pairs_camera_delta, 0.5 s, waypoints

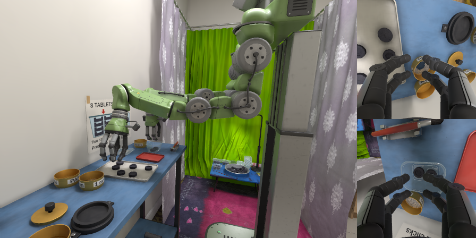R -142 105 997, 6 89 46, -25 46 -85, 24, tips 18 -20 146, 18 20 146, -18 20 146, -18 -20 146. L -249 146 634, -10 98 -18, -22 -20 -95, 21, tips 18 19 146, 18 -19 146, -18 -19 146, -18 19 146. Base. Camera 338, 3 -99 -15

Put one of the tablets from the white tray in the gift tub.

R: position x=+1 y=+0 z=+1 grip=+1 thumb thumb_x=+0 thumb_y=+0 thumb_z=+0 index index_x=+0 index_y=+0 index_z=+0 middle middle_x=+0 middle_y=+0 middle_z=+0 ring ring_x=+0 ring_y=+0 ring_z=+0 | L: position x=+1 y=-1 z=+1 grip=+1 thumb thumb_x=+0 thumb_y=-1 thumb_z=+0 index index_x=+0 index_y=+0 index_z=+0 middle middle_x=+0 middle_y=+0 middle_z=+0 ring ring_x=+0 ring_y=+0 ring_z=+0 | base forward=+10 left=+34 turn_left=+0.0
